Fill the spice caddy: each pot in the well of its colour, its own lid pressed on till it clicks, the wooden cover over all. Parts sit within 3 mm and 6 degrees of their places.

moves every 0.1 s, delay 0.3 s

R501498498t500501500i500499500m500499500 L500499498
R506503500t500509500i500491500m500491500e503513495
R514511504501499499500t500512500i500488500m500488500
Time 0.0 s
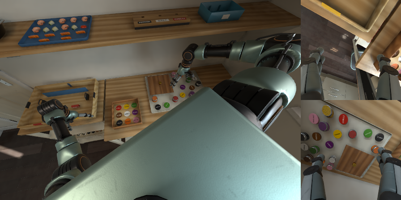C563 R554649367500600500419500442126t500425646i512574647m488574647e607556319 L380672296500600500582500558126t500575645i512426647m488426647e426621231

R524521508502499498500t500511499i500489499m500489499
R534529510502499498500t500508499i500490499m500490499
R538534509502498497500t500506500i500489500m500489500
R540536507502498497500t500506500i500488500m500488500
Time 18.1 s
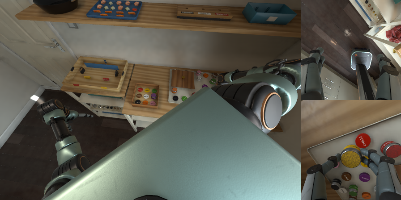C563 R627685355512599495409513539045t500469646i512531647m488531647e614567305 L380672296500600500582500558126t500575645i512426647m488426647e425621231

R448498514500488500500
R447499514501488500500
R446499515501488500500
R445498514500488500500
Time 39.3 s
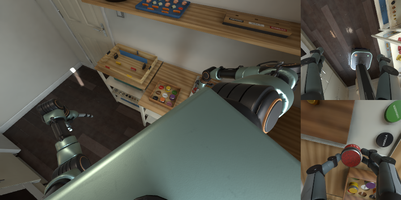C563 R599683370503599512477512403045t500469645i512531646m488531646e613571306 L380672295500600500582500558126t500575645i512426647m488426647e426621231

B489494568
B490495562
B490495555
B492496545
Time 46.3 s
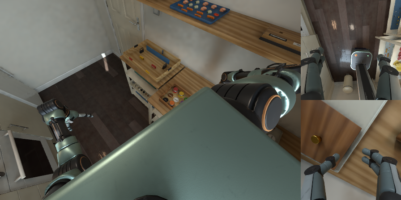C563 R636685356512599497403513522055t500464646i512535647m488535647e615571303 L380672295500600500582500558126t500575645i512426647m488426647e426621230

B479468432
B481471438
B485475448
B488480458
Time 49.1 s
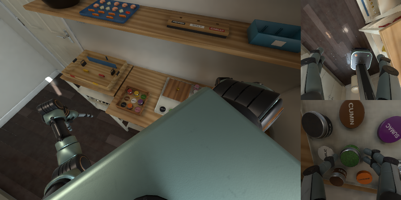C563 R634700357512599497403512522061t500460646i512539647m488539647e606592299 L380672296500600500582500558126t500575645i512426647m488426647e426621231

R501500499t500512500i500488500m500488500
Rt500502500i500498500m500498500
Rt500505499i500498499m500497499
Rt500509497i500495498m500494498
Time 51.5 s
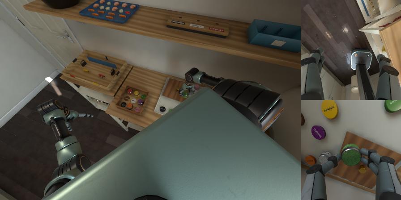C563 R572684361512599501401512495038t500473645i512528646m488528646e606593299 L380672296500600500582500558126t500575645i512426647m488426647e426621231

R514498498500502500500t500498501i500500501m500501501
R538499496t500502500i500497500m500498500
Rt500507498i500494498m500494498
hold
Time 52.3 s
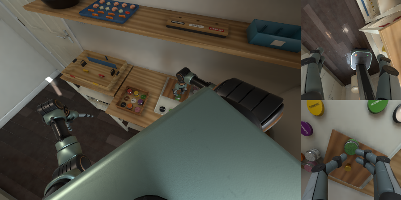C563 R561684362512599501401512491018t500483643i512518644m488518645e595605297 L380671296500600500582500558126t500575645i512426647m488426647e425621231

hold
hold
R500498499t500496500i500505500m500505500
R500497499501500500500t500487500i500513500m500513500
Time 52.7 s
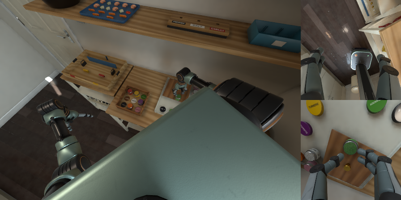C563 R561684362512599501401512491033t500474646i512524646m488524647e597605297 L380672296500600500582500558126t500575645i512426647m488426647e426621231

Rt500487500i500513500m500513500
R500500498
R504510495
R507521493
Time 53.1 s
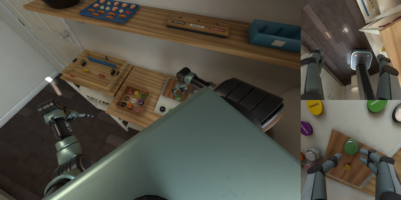C563 R561684362512599501401512491049t500466646i512532647m488532647e597605297 L380672296500600500582500558126t500575645i512426647m488426647e426621231

R505526495
R502524497
R499516499
R499509499
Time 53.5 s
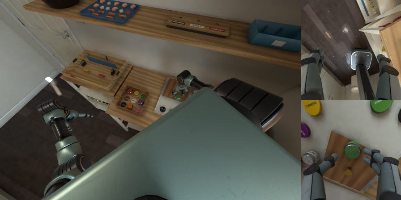C563 R563690361512599501401512491061t500460646i512538646m488538647e596607295 L380672296500600500582500558126t500575645i512426647m488426647e426621231

hold
hold
hold
hold
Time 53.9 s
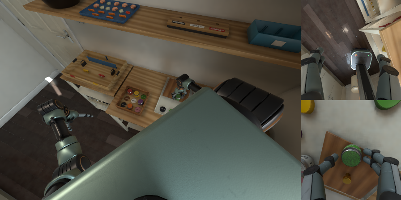C563 R563697361512599501401512491061t500460646i512538646m488538647e591611294 L380672296500600500582500558126t500575645i512426647m488426647e426621231

R500500499t500504500i500496500m500496500
R500501500t500512500i500488500m500488500
Rt500512500i500488500m500488500
Rt500502499i500499500m500499500
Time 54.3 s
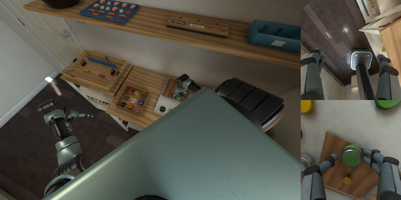C563 R563697361512599502401512491061t500460646i512538646m488538647e591611294 L380672296500600500582500558126t500575645i512426647m488426647e426621231

Rt500505498i500498499m500497499
Rt500509497i500495499m500494498
Rt500510498i500493499m500492498
R500497499t500510498i500492499m500491498
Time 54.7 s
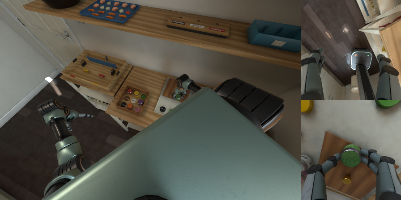C563 R563697361512599502401512491048t500466646i512532647m488532647e591612294 L380672296500600500582500558126t500575645i512426647m488426647e426621231

R499491499
R497483499
R485472500500498500500
R472466500500497500500
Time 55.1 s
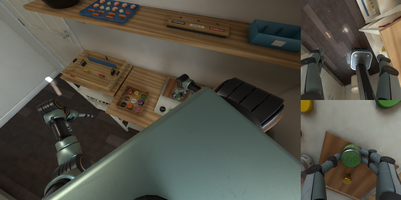C563 R563697361512599501401512491046t500468645i512531646m488531647e591612294 L380672296500600500582500558126t500575645i512426647m488426647e426621231

R460469502500495500500
R453480503500494500500
R448489503500494500500
R447495503500494500500
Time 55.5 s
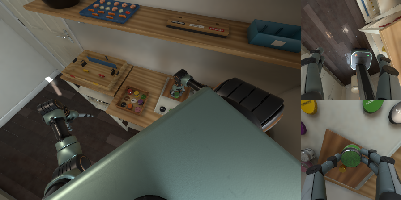C563 R554685362512599502402512488046t500468645i512530647m488531646e592610295 L380672296500600500582500558126t500575645i512426647m488426647e425621231

R447498503500493500500
R447499503500493500500
R447499503500494500500
R448499503500494500500
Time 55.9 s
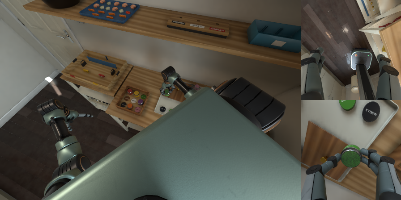C563 R533681364512599503403512478046t500468645i512530647m488531646e574620296 L380672296500600500582500558126t500575645i512426647m488426647e426621231

R448499503500493500500
R448499503500493500500
R449501503501494500500
R450503503501494500500
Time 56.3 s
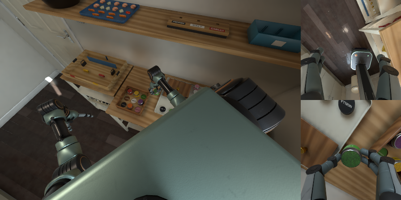C563 R509682366511599503406512469046t500468645i512530647m488531646e550625296 L380672296500600500582500558126t500575645i512426647m488426647e426621231

R458504502500495500500
R471504501500496500500
R485503500
R496501499501499501500
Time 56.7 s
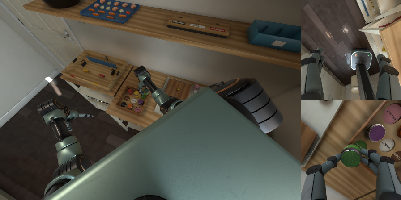C563 R488683367512599505409513460045t500468645i512530647m488531646e529623298 L380672295500600500582500558126t500575645i512426647m488426647e427621231

hold
hold
hold
hold
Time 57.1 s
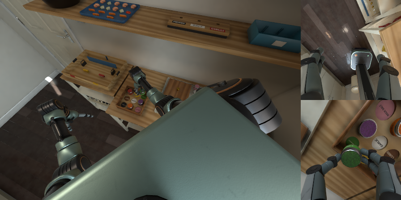C563 R482684368511599505410513457045t500468645i512530647m488531646e522620300 L380672295500600500582500558126t500575645i512426647m488426647e427621230

R501499500
R501499501
hold
hold
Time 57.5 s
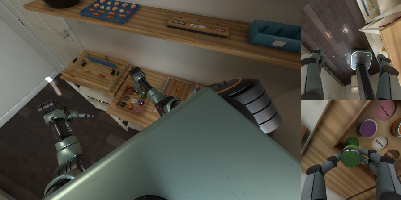C563 R482684368511599505410512457045t500468645i512530647m488531646e522620300 L380672295500600500582500558126t500575645i512426647m488426647e426621231

hold
R505505494499501500500
R508513490499501501500
R506519491
R503522495
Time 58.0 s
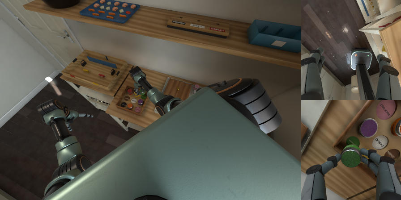C563 R482685368511599505410512457045t500468645i512530647m488531646e522620300 L380672295500600500582500558126t500575645i512426647m488426647e426621231

R501521497
R501517499
R500511499
R501507499
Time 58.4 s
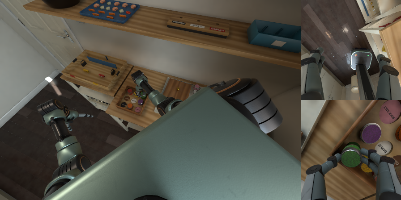C563 R484692365510599504410511458045t500468645i512530647m488531646e524621298 L380672295500600500582500558126t500575645i512426647m488426647e426621231

R501505499
R501503499
hold
hold
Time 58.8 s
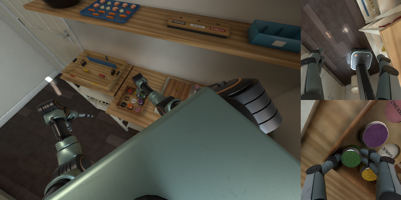C563 R484699365510599504410511458045t500468645i512530647m488531646e523621299 L380672295500600500582500558126t500575645i512426647m488426647e427621231

Rt500507499i500494499m500493499
Rt500502500i500498500m500498500
R501499499t500499500i500501500m500501500
R501498499t500498500i500502500m500502500
Rt500497500i500504500m500504500
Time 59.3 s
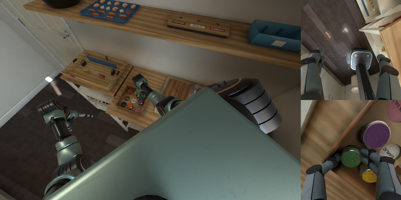C563 R484699365510599504410511458046t500468645i512530647m488531646e523621300 L380672295500600500582500558126t500575645i512426647m488426647e426621231

R501496499
R502489499t500497500m500502500
R502480499
R505467499i500501500
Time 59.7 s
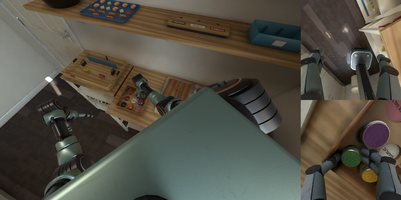C563 R484699365510599504410511458051t500466645i512533647m488534647e523621300 L380672295500600500582500558126t500575645i512426647m488426647e427621231

R510459500i500501500
R528470501
R545487503
R554496504
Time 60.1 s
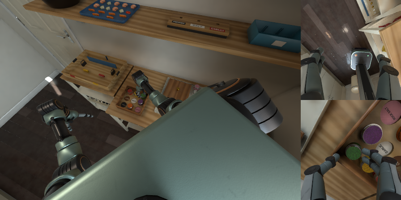C563 R486688365510599505410511458054t500464645i512535647m488535647e525622298 L380672295500600500582500558126t500575645i512426647m488426647e426621231

R555499504500499500500
R555499503
R554499503500499499500
R553499503
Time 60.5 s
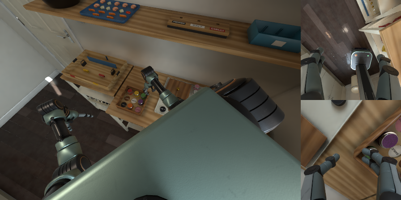C563 R504683367510599505410511458055t500463645i512535647m488535647e539625297 L380672295500600500582500558126t500575645i512426647m488426647e426621231

R553499503500499500500
R554499503
R553499503500499500500
R553499503
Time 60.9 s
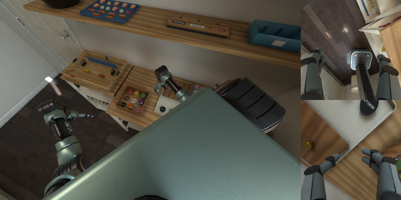C563 R527683368511599505411512457055t500463645i512535647m488535647e561623298 L380672296500600500582500558126t500575645i512426647m488426647e426621231

R553498503500499500500
R554498503
R553499502500499500500
R552499502
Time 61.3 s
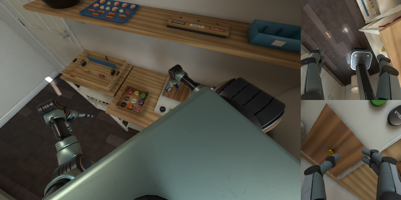C563 R550683370511599505411512455055t500463645i512535647m488535647e582614299 L380672296500600500582500558126t500575645i512426647m488426647e426621231

R553498503500499500500
R552499503
R552500502501499500500
R553503502
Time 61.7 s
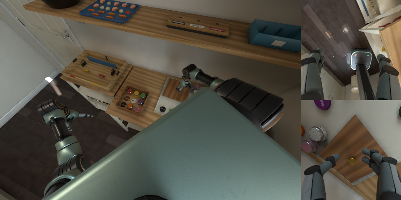C563 R574683372511599505412512454055t500463645i512535647m488535647e600599302 L380672296500600500582500558126t500575645i512426647m488426647e426621231

R549506502500499499500
R539511502500499499500
R526512501
R512508499
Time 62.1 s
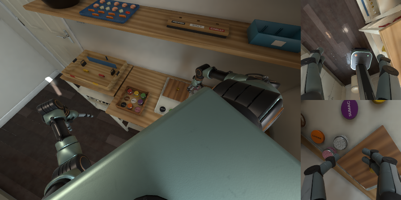C563 R597685374510599506412512453055t500463645i512535647m488535647e608586304 L380672296500600500582500558126t500575645i512426647m488426647e426621231

R504502498
hold
hold
hold
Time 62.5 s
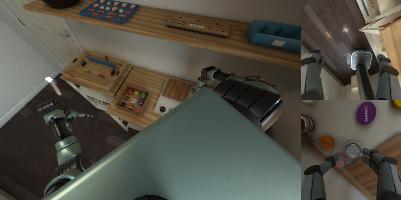C563 R606689374511599506413512452055t500463645i512535647m488535647e606589303 L380672296500600500582500558126t500575645i512426647m488426647e425621231

hold
R499498498
hold
R499498498
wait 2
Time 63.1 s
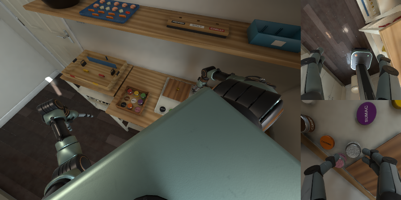C563 R606689374511599506413512452055t500463645i512535647m488535647e606589303 L380672296500600500582500558126t500575645i512426647m488426647e426621231

R500508499t500497500i500504500m500503500
R499518500
R498521500500500501500m500503500
R499519499
R500514498
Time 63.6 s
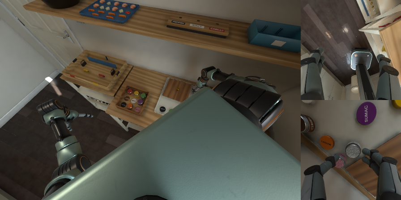C563 R606690375511599506413513452056t500463645i512536647m488536647e605591303 L380672296500600500582500558126t500575645i512426647m488426647e426621231

R500508498
R499503499
hold
hold
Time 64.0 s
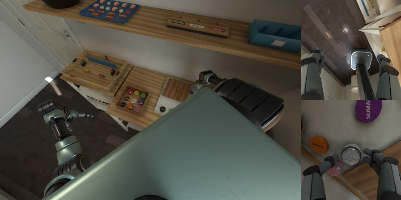C563 R606699374510599505413511452061t500461645i512539647m488538647e599599303 L380672296500600500582500558126t500575645i512426647m488426647e426621231

R500498498
hold
hold
R501499499t500504500i500496500m500496500
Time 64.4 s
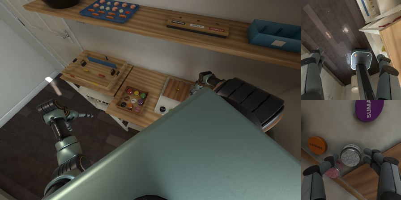C563 R606700375510599506413512452061t500461645i512539647m488539647e598600303 L380672296500600500582500558126t500575645i512426647m488426647e426621231

R501500500t500512500i500488500m500488500
Rt500512500i500488500m500488500
Rt500502500i500499500m500499500
Rt500503499i500499499m500498499
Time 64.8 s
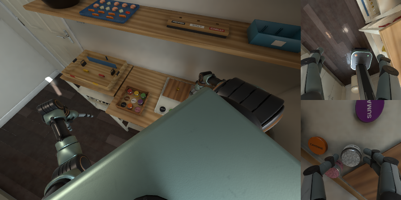C563 R606700375510599506413512452057t500463645i512537647m488537647e598600303 L380672296500600500582500558126t500575645i512426647m488426647e426621231

Rt500508498i500496499m500495499
Rt500509498i500494499m500493499
R500497499t500510498i500492499m500491499
R500491499t500510498
R499481499
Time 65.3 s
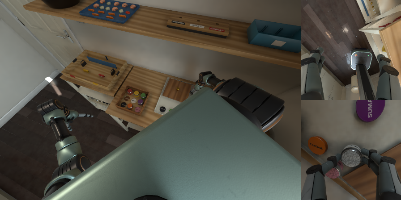C563 R606700375510599506413512452047t500468645i512532646m488532647e597600304 L380672296500600500582500558126t500575645i512426647m488426647e426621231

R497466498m500491498
R491456497500501500500
R475462494500507500500
R459476492500513500500
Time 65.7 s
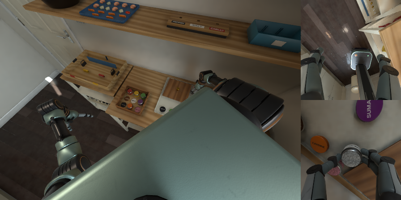C563 R606697375510599506413512452045t500469645i512531647m488532647e600597303 L380672296500600500582500558126t500575645i512426647m488426647e426621231

R450487492500516500500
R447494493500517500500
R449499492500517501500
R447499492500518501500
